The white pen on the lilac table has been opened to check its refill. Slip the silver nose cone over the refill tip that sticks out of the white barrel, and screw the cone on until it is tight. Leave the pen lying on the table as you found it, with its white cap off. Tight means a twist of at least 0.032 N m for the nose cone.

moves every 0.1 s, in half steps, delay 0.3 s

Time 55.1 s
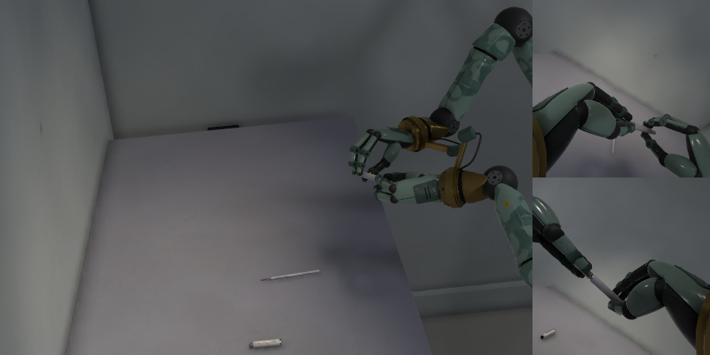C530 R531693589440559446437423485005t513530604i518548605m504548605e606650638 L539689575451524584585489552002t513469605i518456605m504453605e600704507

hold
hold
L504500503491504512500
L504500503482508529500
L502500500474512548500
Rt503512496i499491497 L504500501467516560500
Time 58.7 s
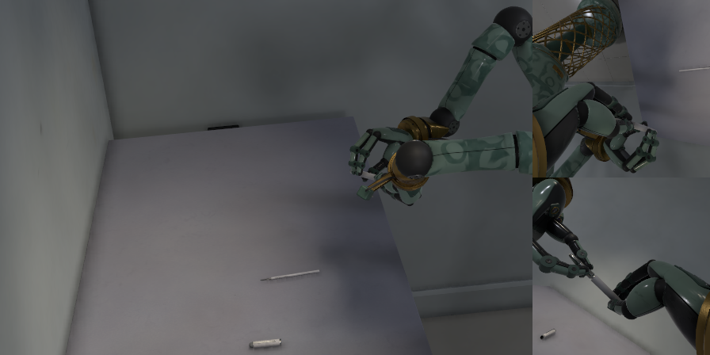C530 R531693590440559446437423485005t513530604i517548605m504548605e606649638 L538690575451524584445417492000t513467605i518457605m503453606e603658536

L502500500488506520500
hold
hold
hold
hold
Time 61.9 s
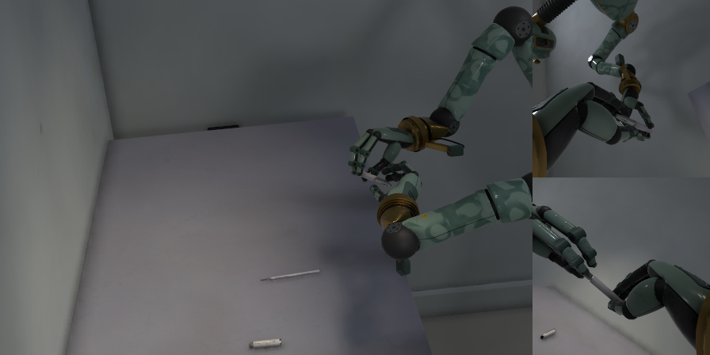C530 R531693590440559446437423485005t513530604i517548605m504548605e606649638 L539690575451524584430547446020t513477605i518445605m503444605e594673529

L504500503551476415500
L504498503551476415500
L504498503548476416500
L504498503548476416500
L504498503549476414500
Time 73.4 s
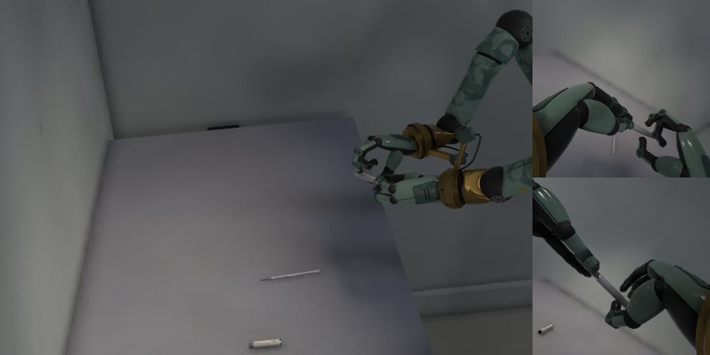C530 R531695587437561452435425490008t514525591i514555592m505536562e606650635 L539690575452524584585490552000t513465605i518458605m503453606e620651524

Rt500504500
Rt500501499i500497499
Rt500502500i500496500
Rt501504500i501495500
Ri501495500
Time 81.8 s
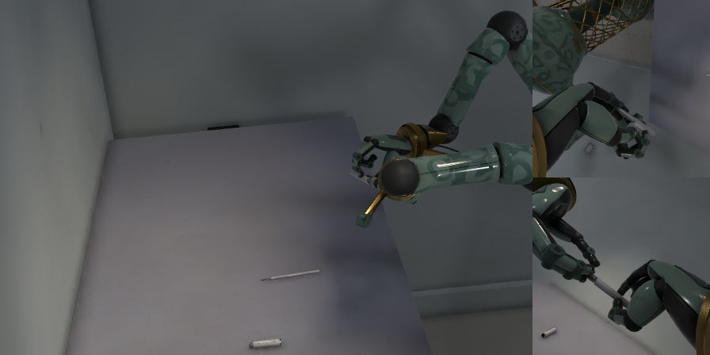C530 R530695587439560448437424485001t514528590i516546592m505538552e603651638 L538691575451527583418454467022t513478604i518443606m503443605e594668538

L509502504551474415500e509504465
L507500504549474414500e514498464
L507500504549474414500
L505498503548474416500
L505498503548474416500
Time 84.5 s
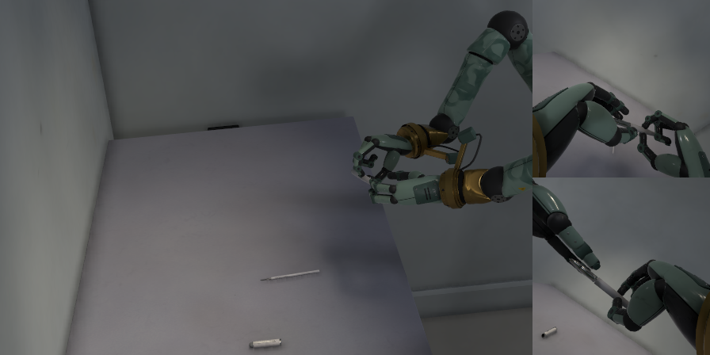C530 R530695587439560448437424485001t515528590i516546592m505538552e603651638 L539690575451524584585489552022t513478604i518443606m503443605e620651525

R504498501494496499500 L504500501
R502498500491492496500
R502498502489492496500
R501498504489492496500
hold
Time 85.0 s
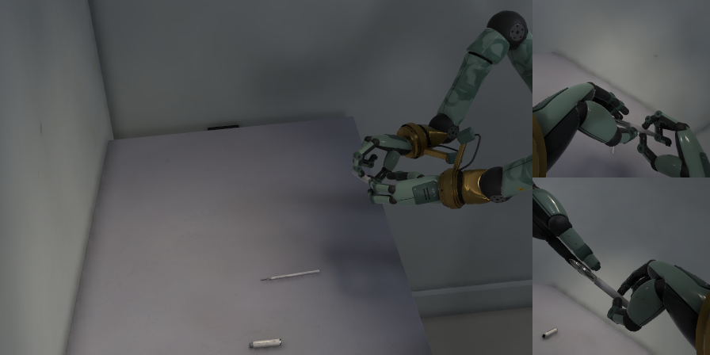C530 R530695587440559446437424486001t515528590i516546592m505538552e602651639 L539690575451524584585489552022t513478604i518443606m503443605e620651526

hold
hold
Lt500496500i500507499m500505500
hold
Lm500505500
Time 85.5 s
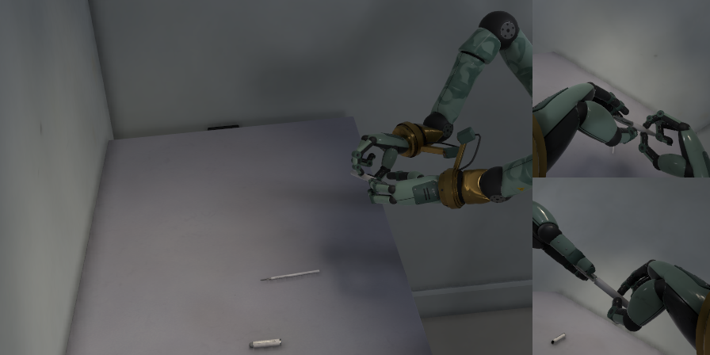C530 R530695587445557439435425488001t515528590i516546592m505538552e600653644 L539690575451524584585490552022t513478604i518443606m503443605e620651526

Lt500497500i500504500m500505500
Lt500497500i500504500m500505500
Lt500497500m500505500
Lt500497500i500504500m500505500
Lt500496500i500504500m500505500
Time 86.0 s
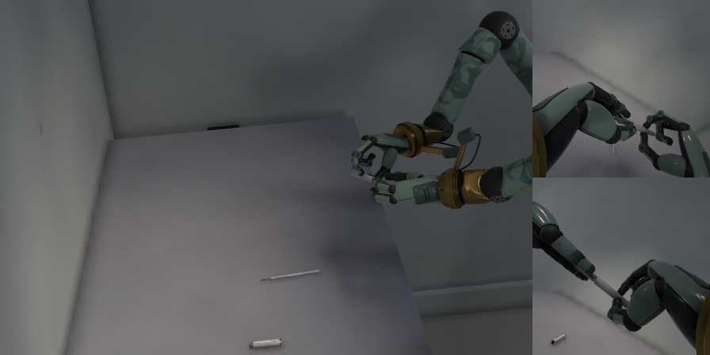C530 R530695587445557439435425488001t515528590i516546592m505538552e600653644 L539690575451524584585490552011t513474604i518451605m503450605e620651526

Li500504500m500505500
Lt499500500i500502500m500501499
Lt500496499i500502499m500501499
Rt501506498i502493496 Lt500493497i500503498m501502498
hold
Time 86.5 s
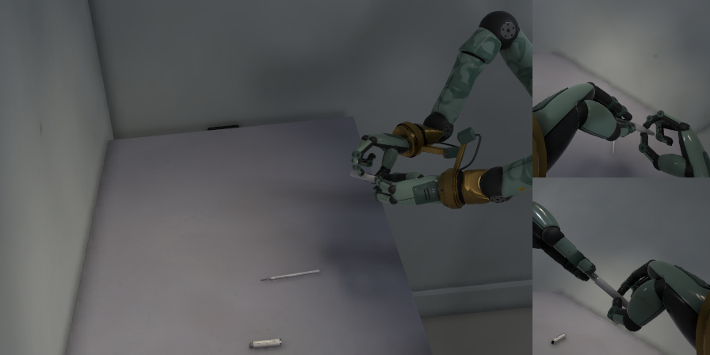C530 R530695587445557439435425488001t515528590i516546592m505538552e600653644 L539690575451524584585490552002t513471605i518456606m503456606e620651526

Lt500493498i499504499m500504499
hold
Lm500504498
Li500503499
L502500500494502507500t500494498i500502499m501503498
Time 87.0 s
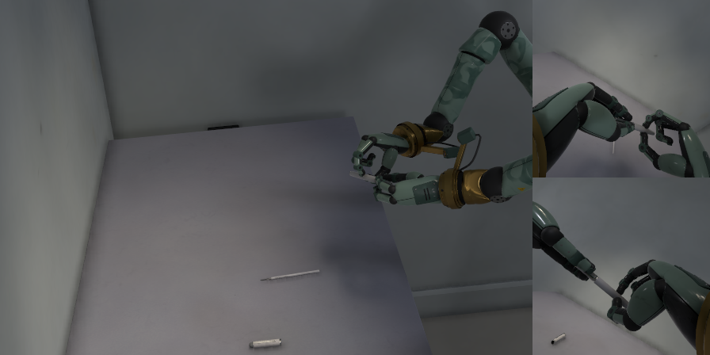C530 R530695587445557439435425488001t515528590i518546592m505538552e600653644 L539690575451524584585490552001t513469604i518457605m503455606e620651526

L502500500488506520500t500495499i500501500
L504500501478510536500
L504500503468516553500i500502499m500503499
L504500503464518562500
L504500501464520566500t499494498
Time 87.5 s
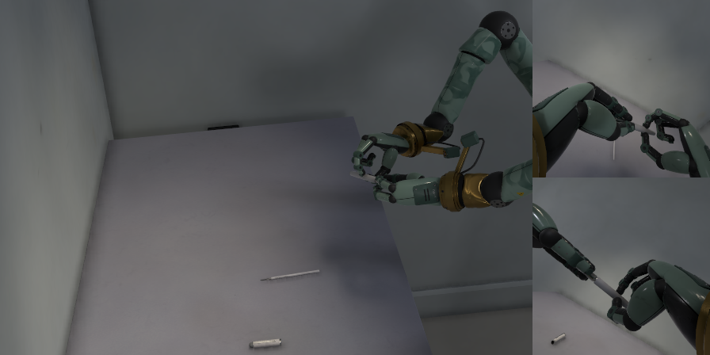C530 R530695587445557439435425488001t515528590i518546592m505538552e600653644 L539690575451524584587502550001t513470604i517457605m504456605e619652524

L504500503464520566500t499493498i500503499
L504502503462518565500i500504499m500504499e464532498
L505502503462518565500
L505502503462520564500m501504498
L504502503462520564500
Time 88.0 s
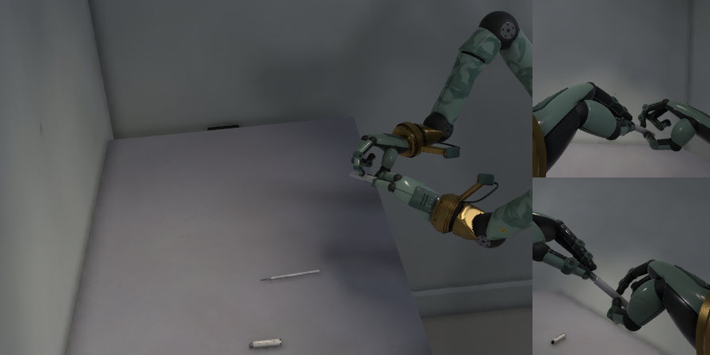C530 R530695587445557439435425488001t515528591i518546592m505538552e600653644 L539690575451524584572566523000t514469604i518457605m503456605e610661519

L504502503462520564500
L504502503462520564500
L504502503462520564500
L502502502464518564500
L502500502464518566500
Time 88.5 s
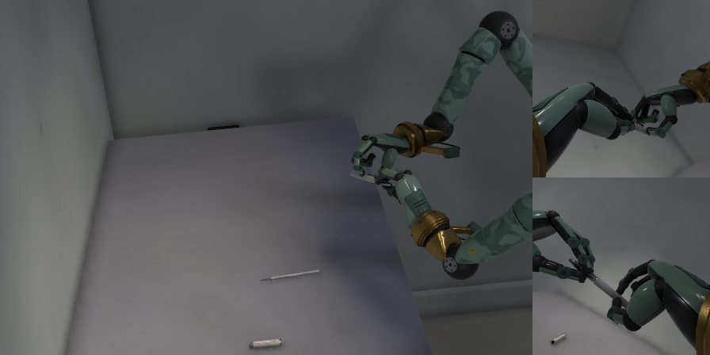C530 R530695587445557439435425488001t515528591i518546592m505538552e600653644 L540691575451524584519597483000t514469604i518458605m504456606e602667520

Rt502507497 L502500500462518565500
L502502500462518564500
L502502502462518564500
L502500502462518564500
L502500502464518564500
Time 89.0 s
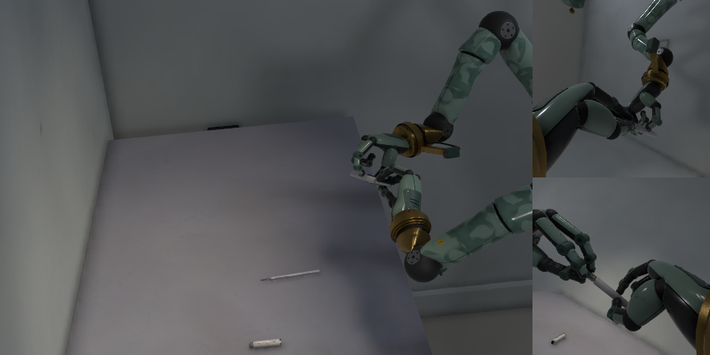C530 R530695587445557439435425488001t515528591i518546592m505538552e600653644 L540691575451524584456576452000t514469604i518458605m504456606e597671525

L502500502464518564500
L502500500462518564500
L504500501462518564500
L504500503462518564500
L502498502464518566500
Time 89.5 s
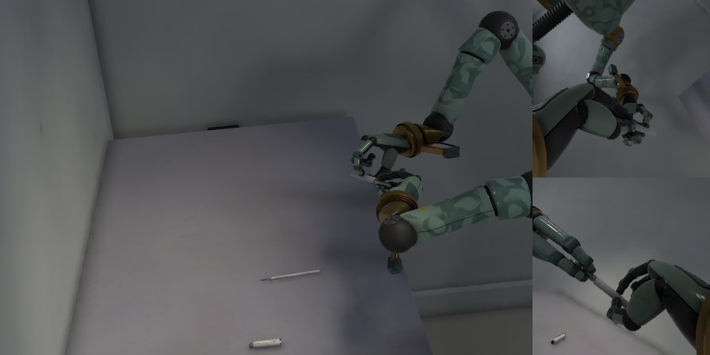C530 R530695587445557439435425488001t516528591i518546592m505538552e600653644 L539691575451524584416515447000t514468604i518458605m504456606e593673532

L502498502464518566500
L504500503462518564500
L504500503462518564500
L504498503462518564500e535456520
L504498501462518565500
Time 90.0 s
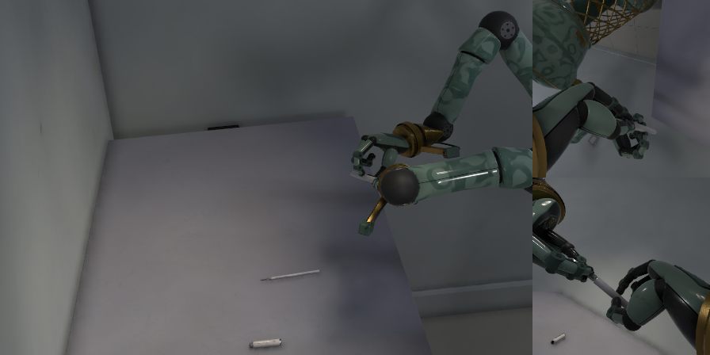C530 R530695587445557439435425488001t516528591i518546592m505538552e600653644 L538691575451524584421446470000t514468604i518458605m504456606e595667538

L502498500462518565500
L502498500468516557500
L504498503474512544500
L502500502484508527500
L502500500
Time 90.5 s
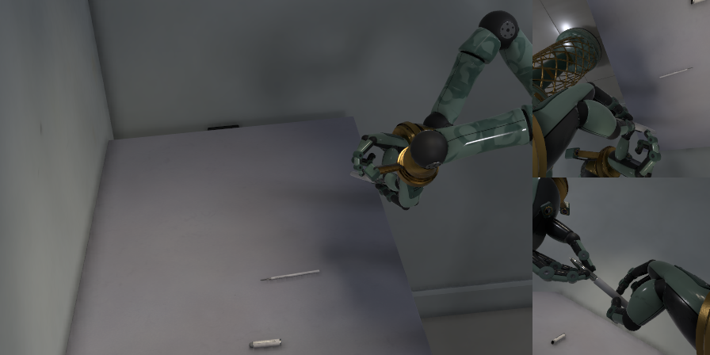C530 R530695587445557439435425488001t516528591i518546592m505538552e600653644 L538691575451524584468406508000t514468604i518458605m504456606e607653545

L502500500498500502500
hold
hold
Rt501503499i500496498
Rt500499500i500499500
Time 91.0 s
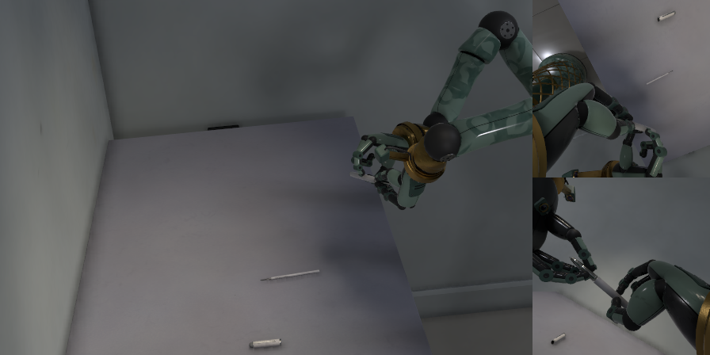C530 R530695587445557439435425488001t516528591i518546592m505538552e600653644 L538691575451525584485403520000t514468604i518458605m504456606e613650547

Rt500498500i500502500
Rt500497500i500503500
Rt500496500i500505500
Ri499507500m500499502
Rt499499500m500499506
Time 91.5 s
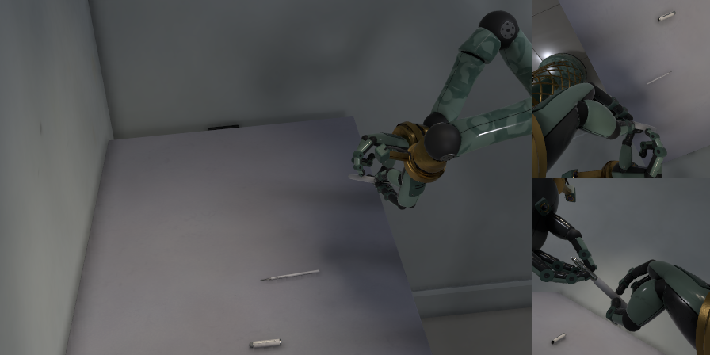C530 R530695587445557439435425488003t516527591i518547592m505538552e600653644 L538691575451525584484403519000t514468604i518458605m504456606e613650547

Ri498504500m500498506
Rm500499506
R500500498i498500500m500500504 Lt500494498m500504499
R500502498m500500503
R500502498
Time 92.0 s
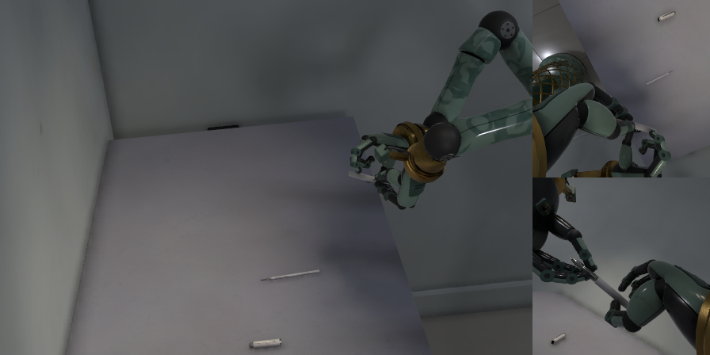C530 R530695587445557439435425488008t515524591i516554592m505536558e600653644 L538691575451525584484403519000t514468604i518458605m504456606e613650547

Rm500500501
hold
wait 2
R500498500500496502500
R498500500501494504500 Lm500505497
R498500500503494505500
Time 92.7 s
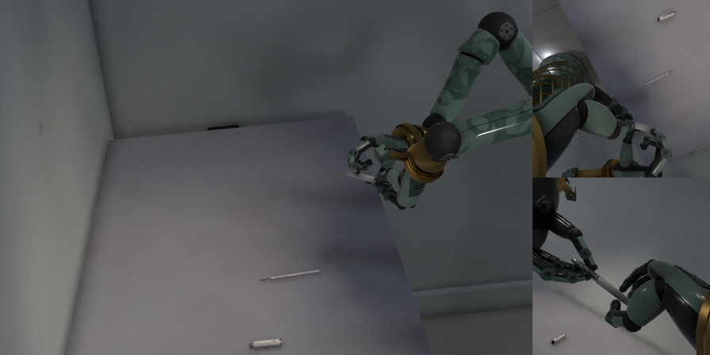C530 R530695587445557439435425488008t515524591i515554592m505536562e600653644 L538691575451525584484403519000t515468604i518458605m503455607e613650547

R498500498503494505500
R498500498502496502500
Lt499494498i499504498
hold
R504500501t499504500i500495500
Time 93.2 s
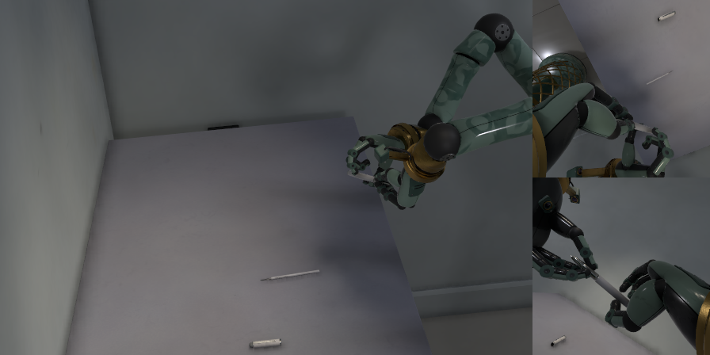C530 R529695586446556437439423483008t515524591i515554592m505536562e598655645 L538691575451525584484403519000t515468604i518458605m503456606e613650547

Rt499505500 Lt498496499i500501500m501504499
Rt500504500i501494500
Ri501494500 Lm501504498
Ri501494500
Rt500499499i500498498
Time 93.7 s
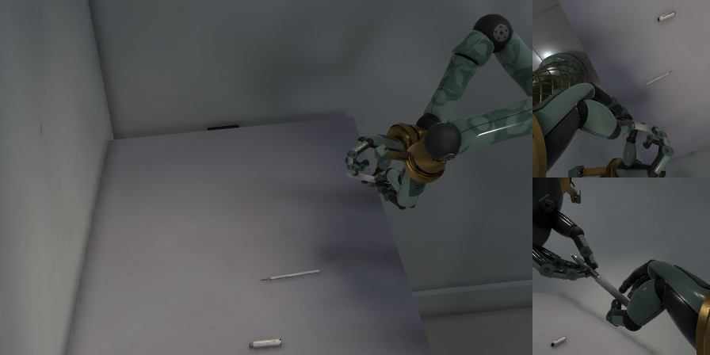C530 R528695586447556437439423483004t514527591i515551592m505536562e598655645 L538691575451525584484403519000t515468604i518459605m503456606e613650547

Rt500502497i500497496m500500499
Rt501506496i501495495m500500497 Lt499494498
Ri501496497
Rt501507498i501494498m500500497
Rm500500497 Li499502499
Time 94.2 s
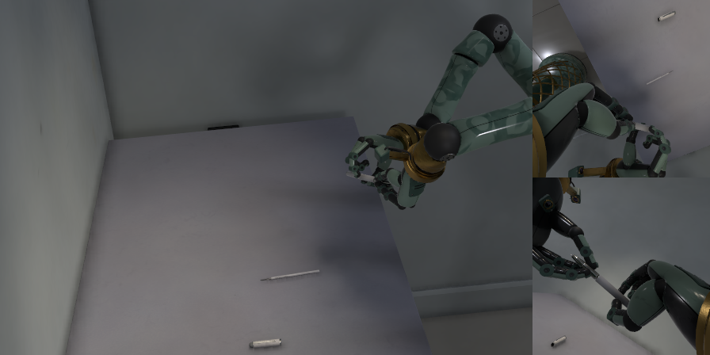C530 R528695586447556437439423483002t515527590i515547591m505536562e598655645 L538691575451525584484403519000t514468604i518458605m503456606e613650547

Lt500495498
Rt500506498i501494498m500500498 Lt500494498
Rm500500498
Rt501506498m500500498
R504498499t501507497i501495497m500500498 Lt499495499
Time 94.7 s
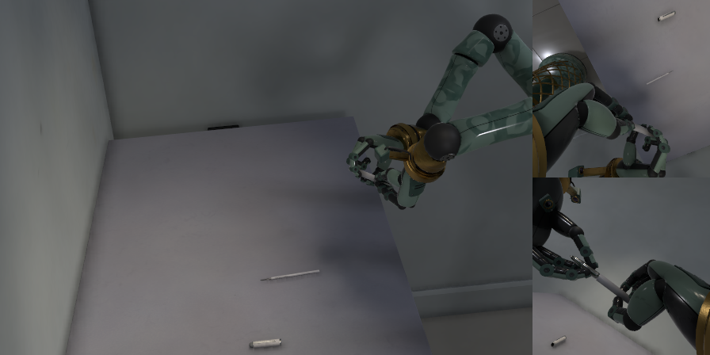C530 R528695586447556437439423483000t515530589i516545591m505537557e598655645 L538691575451525584484403519000t514468604i517458605m503456606e613650547

Rt501507497i501495498m500501498 Li500501500
Rt501507497
R502498498i501495497
Rt501507497i501495497
Ri501494497
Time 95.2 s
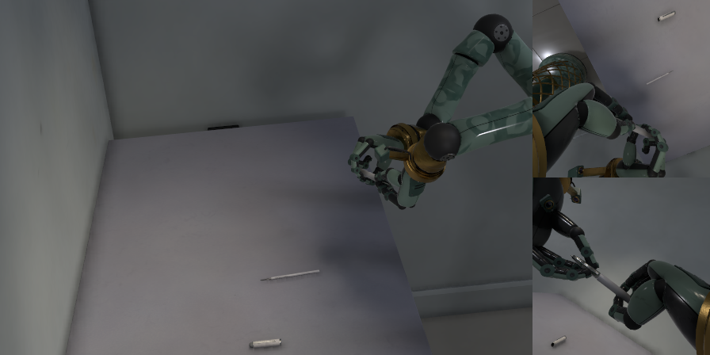C530 R528695586447556437439423483000t515532590i516541590m505537553e598655645 L538691575451525584484403519000t515469605i517459605m503456606e613650547

Rt501506497i501496497m500500501
Rt500500499i499504499m500499504
Rt500493500i498513500m500498507
Rt500490502i498515501m500499506
Rt500491502i498513501m500500505
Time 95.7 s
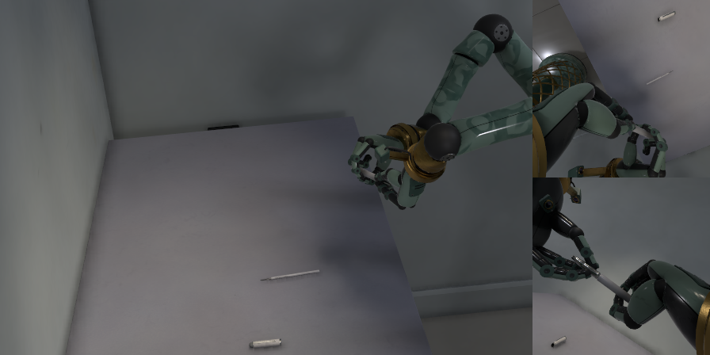C530 R528695586447556437439423483000t515532590i516540591m505538552e598655645 L538691575451525584484403519000t515468605i517459605m503456606e613650547

Rt500495500i499506501m500500502
Rt500499499i500501500m500500504
hold
R504500501
R506498501
